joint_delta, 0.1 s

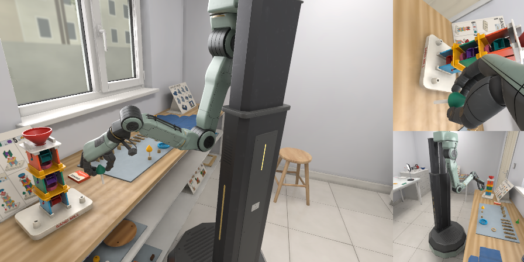R joints -92 9 112 -29 -88 -3, 171 513 159, 43 -11 -90, 21 98 -2, 29, tips 20 32 149, 31 80 150, 8 80 150, -13 50 72. Torso joints 636. Base. Camera -619 632 595, 76 -55 -35, -57 -82 4

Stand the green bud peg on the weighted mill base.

R466562412473505552485t501506499i500498499m500497499r500500500 B500500500
